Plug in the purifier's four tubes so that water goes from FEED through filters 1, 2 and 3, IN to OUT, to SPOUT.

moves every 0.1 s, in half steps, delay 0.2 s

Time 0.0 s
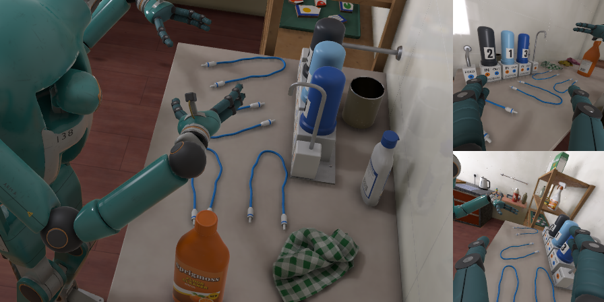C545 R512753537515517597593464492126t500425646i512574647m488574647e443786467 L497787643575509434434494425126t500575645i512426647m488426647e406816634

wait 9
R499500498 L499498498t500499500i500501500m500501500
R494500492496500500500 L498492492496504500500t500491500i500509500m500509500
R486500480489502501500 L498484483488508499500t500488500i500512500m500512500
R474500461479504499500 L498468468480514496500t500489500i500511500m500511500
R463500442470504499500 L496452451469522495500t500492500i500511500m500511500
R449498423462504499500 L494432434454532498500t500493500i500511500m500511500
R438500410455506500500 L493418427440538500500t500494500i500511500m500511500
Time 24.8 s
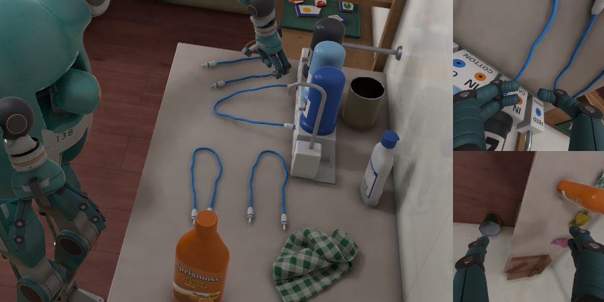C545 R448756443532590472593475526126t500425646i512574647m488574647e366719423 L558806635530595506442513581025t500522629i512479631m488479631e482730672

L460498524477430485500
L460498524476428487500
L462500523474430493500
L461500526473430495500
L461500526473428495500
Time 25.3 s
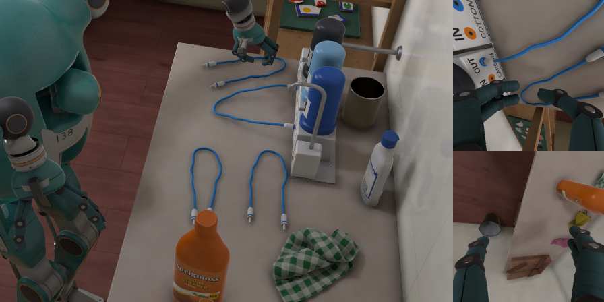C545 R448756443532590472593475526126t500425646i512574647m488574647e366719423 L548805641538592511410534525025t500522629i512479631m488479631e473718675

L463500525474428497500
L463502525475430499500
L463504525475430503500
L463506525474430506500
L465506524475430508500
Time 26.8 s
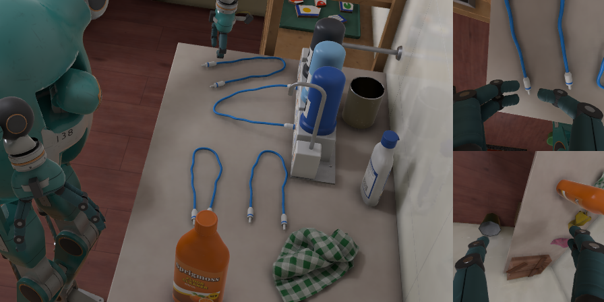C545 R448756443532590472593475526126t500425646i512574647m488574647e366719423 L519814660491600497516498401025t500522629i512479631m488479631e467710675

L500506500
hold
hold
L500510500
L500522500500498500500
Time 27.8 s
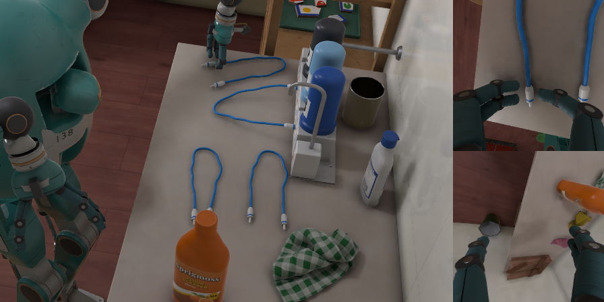C545 R448756443532590472593475526126t500425646i512574647m488574647e366719423 L518825661488599495524498403025t500522629i512479631m488479631e470717676

hold
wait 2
L500502500t500494500i500505500m500505500
hold
Li500505500m500505500
Lt500497500i500505500m500505500
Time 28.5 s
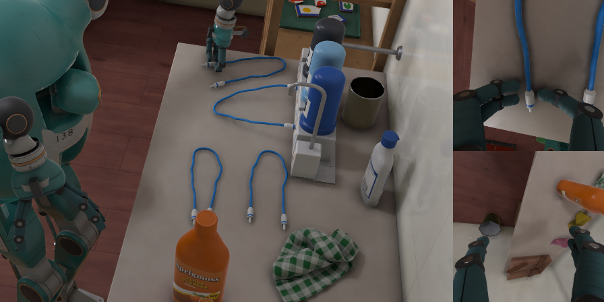C545 R448756443532590472593475526126t500425646i512574647m488574647e366719423 L518827661488599496524498403023t500521629i512480631m488480631e471719677

Lt500498500i500505500m500505500
Lt500497500i500505500m500505500
Lt500497500i500505500m500505500
Lt500501500i500505500m500502500
Li500505500m500500499
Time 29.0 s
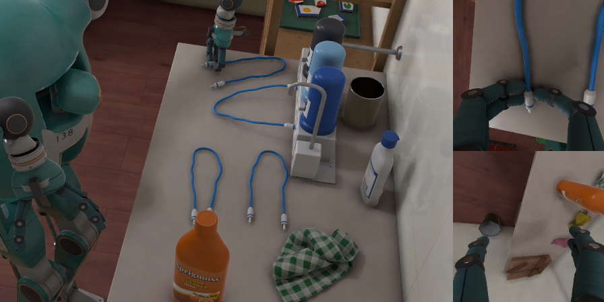C545 R448756443532590472593475526126t500425646i512574647m488574647e366719423 L518827661488599496524498403010t500515630i512488631m488488631e471719677

Li500506499
Li500506500m500499500
hold
Li500506499
Lt500496498i500503498m500502499
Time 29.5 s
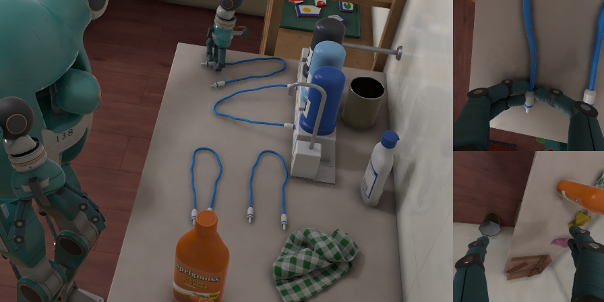C545 R448756443532590472593475526126t500425646i512574647m488574647e366719423 L518827661488599496524498403008t500516630i512494631m488488630e471719677

Lt500489494i500507495m500507496
Lt500484491i500510493m500512494
L500498500i500511493
L500488500t500490495i500508495m500509496
L500472500t500491495i500507496m500508496
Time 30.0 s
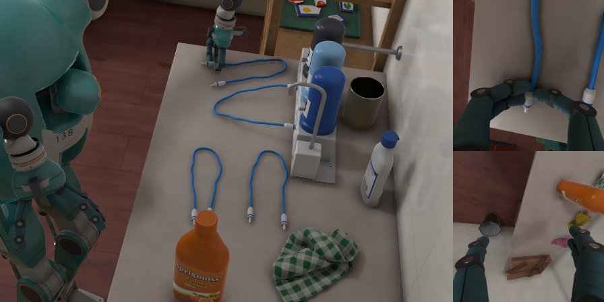C545 R448756443532590472593475526126t500425646i512574647m488574647e366719423 L518827661488599496524498403004t500514629i512496630m488489630e471719677

L503448496502504495500t500492496m500507496
L505424493504510489500i500507496
L510400484506520481500e456430488
L515384475510530475500
L519376471513538471500
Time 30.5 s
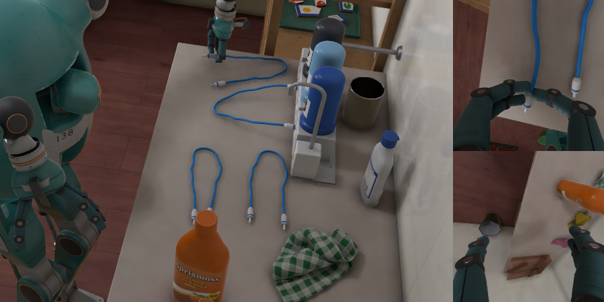C545 R448756443532590472593475526126t500425646i512574647m488574647e366719423 L519817660492600497520499402004t500513629i512496631m488489631e467711675

L520378468516542470500
L522392463518548473500
L523410455517554480500m500508496
L525434452517558485500m500507496
L526454449517560489500
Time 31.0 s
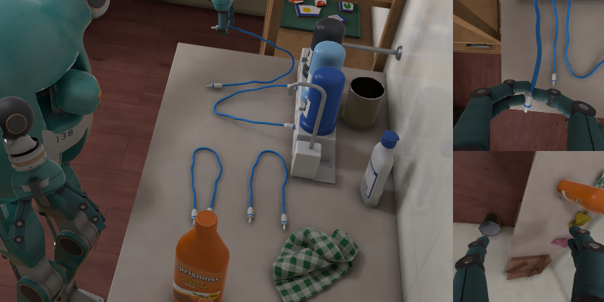C545 R448756443532590472593475526126t500425646i512574647m488574647e366719423 L524786652519598508486511402004t500513629i512496631m488489631e452693671

L526470449517562494500t500491495i500508495m500509496
L527480447518564496500m500508496
L526494445517562498500
L526502445516562501500t500492496i500507496m500507496
L526508449516562501500
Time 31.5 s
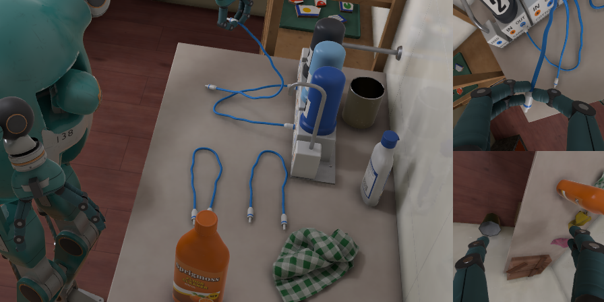C545 R448756443532590472593475526126t500425646i512574647m488574647e366719423 L531773639533594509437529428004t500513629i512496631m488489631e452694671

L525512452516564501500
L524516455517564503500
L524520457517562503500
L524524464517562503500
L524528468518562505500
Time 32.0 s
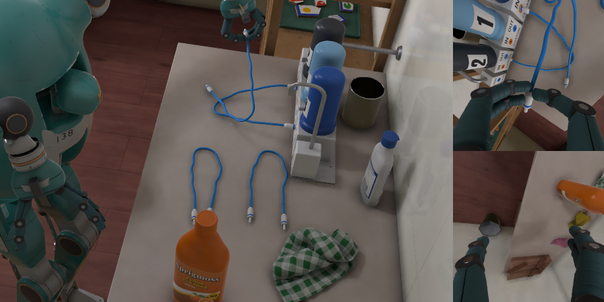C545 R448756443532590472593475526126t500425646i512574647m488574647e366719423 L538776625535594503408535480004t500514629i512496631m488489631e465705674

L523532473519562506500
L524536477517564507500
L522540482517564507500
L522546487515564508500
L523550493513564509500
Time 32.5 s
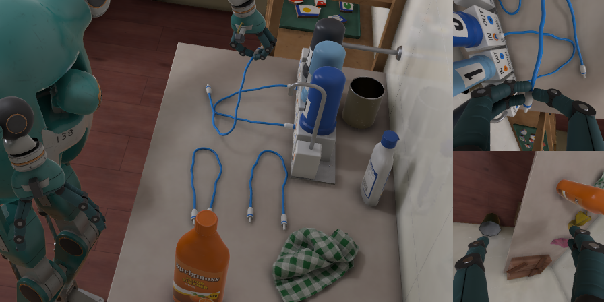C545 R448756443532590472593475526126t500425646i512574647m488574647e366719423 L544784616531595499412529539004t500514629i512496631m488489631e477721673

L521554498512564510500
L520556499512564510500
L522558500510564511500
L529560499507564510500e531544476
L533564499506560508500
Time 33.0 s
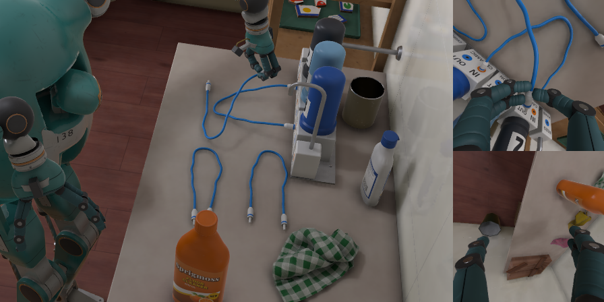C545 R448756443532590472593475526126t500425646i512574647m488574647e366719423 L550797615520598495448515584004t500514629i512496631m488489631e485734670

L537558498505546506500
L538552497502532504500
L534536497501516502500
L524522499
L511508499
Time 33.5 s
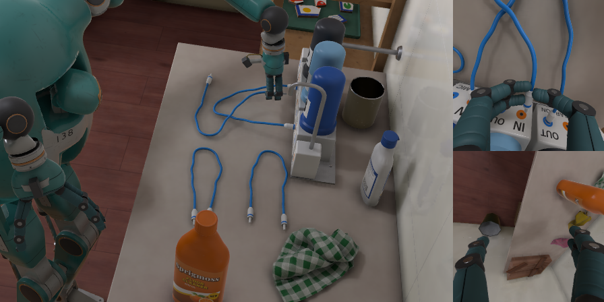C545 R448756443532590472593475526126t500425646i512574647m488574647e366719423 L558812614510599492489509599004t500514629i512496631m488489631e493747663

hold
L500500500
hold
L502500499500502500500
L509500500500506500500
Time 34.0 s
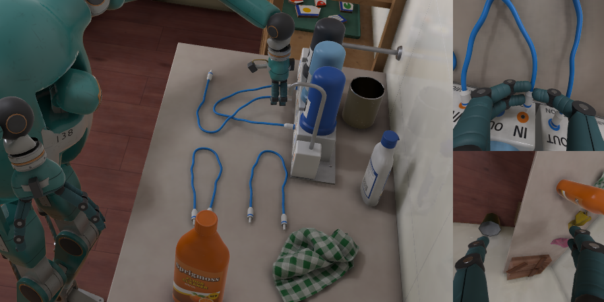C545 R448756443532590472593475526126t500425646i512574647m488574647e366719423 L562816614509599492493508599004t500514629i512496631m488489631e495750660

L516500501501510502500
L520500499499508503500
L519500497
L517500498500502500500
L517498498
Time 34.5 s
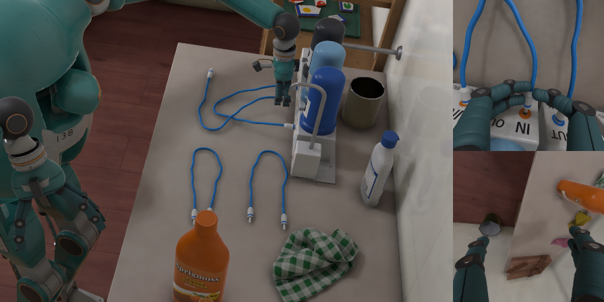C545 R448756443532590472593475526126t500425646i512574647m488574647e366719423 L565816613508599491498509600004t500514629i512496631m488489631e497751658

L517498498
L521498498t500491495m500508496
L521500497t500489494i500509495m500509495
L521498497t500488493i500510494m500511494
L519498497t500487492i500511493m500512493
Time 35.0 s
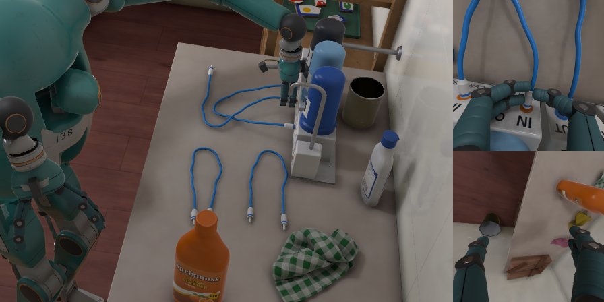C545 R448756443532590472593475526126t500425646i512574647m488574647e366719423 L569816613507599492499508600004t500514629i512496631m488489631e499752654

Lt500485490i500512492m500513492
Lt500484489i500513491m500514491
hold
Lm500514492
L506498499
L502500499
L500500500
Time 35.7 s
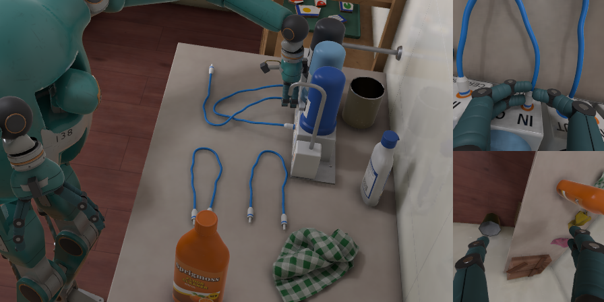C545 R448756443532590472593475526126t500425646i512574647m488574647e366719423 L570816613507599492499508600003t500513629i512497631m488489631e500752653

L498500501
hold
Lt500487492i500510493m500512493
Lt500488493i500509494m500511494
hold
Lt500491495i500507496m500508496
Lt500492496
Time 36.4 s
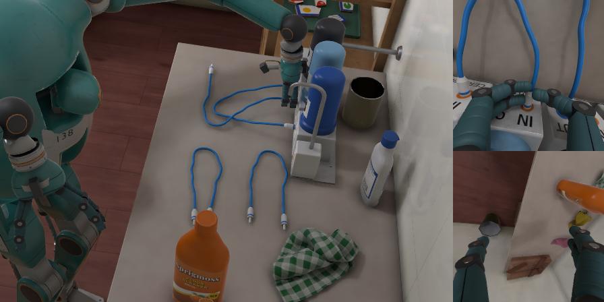C545 R448756443532590472593475526126t500425646i512574647m488574647e366719423 L569816613508599491499509600003t500513629i512497631m488489631e500752654

Lt500493496i500505496m500506496
L502500499t500498498i500497498m500501498
Lt500504499i500489499m500495499
Lt500506500i500487499m500493499
Lt500506501i500488500m500493500
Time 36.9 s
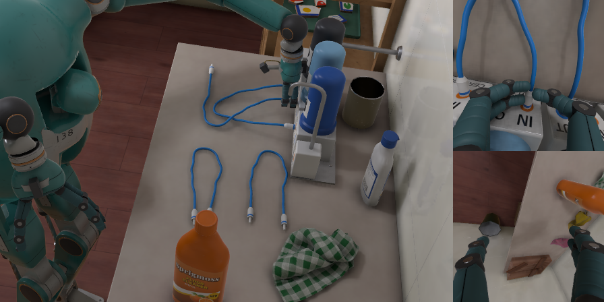C545 R448756443532590472593475526126t500425646i512574647m488574647e366719423 L569816613508599492499509600006t500514629i512493631m488488631e500752654

Li500494501
Lt500501500m500498500
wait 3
L496490502t500502500i500498500m500498500
L491478504502498499500
L478462513504490494500
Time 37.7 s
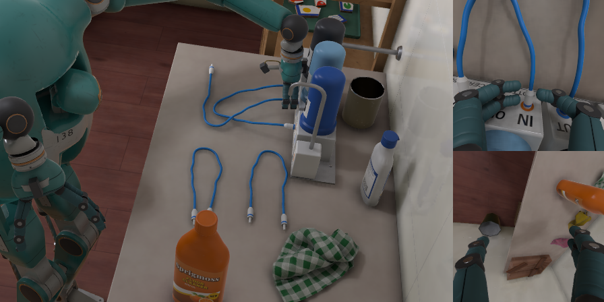C545 R448756443532590472593475526126t500425646i512574647m488574647e366719423 L570816613508599491499509600021t500520629i512481631m488481630e500752653

L461454521504480485500
L445460534505466473500
L432476542503454465500
L422488549498444465500
L414492551493438472500
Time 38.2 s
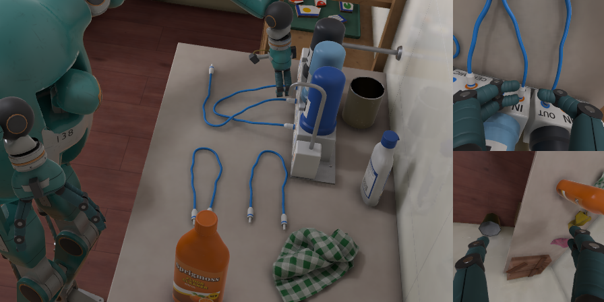C545 R448756443532590472593475526126t500425646i512574647m488574647e366719423 L562807618520598497485506599025t500522629i512480631m488479630e491743665

L409496556488434484500
R500500500 L408500558484432495500
L411504559483432506500
L415510559482434518500
L423518556485438528500
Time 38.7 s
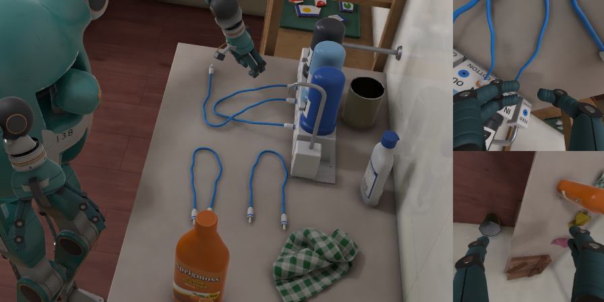C545 R448756443532590472593475526126t500425646i512574647m488574647e366719423 L540805633539592510437519575025t500522629i512479631m488479630e472717675

L432526551488442535500
L445538543490450534500
L460548531494464528500
L478544518499480516500
L490532507501492506500
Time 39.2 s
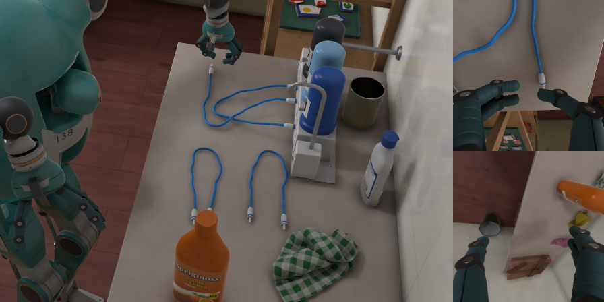C545 R448756443532590472593475526126t500425646i512574647m488574647e366719423 L520811647509599512404506528025t500522629i512479631m488479630e467706673

L498516501
hold
hold
L499512498
L497524499500498500500
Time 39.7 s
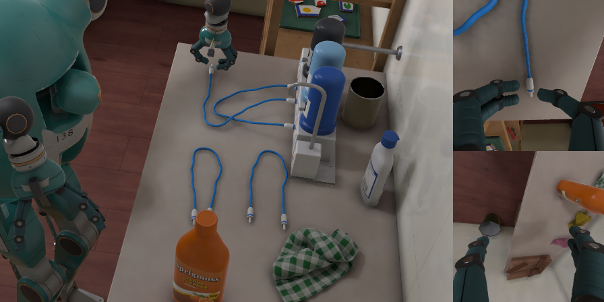C545 R448756443532590472593475526126t500425646i512574647m488574647e366719423 L516818649501599512402499518025t500522629i512479631m488479630e469712675

L497532499500496500500
L498536501500496500500
L497532499
L499522498
hold
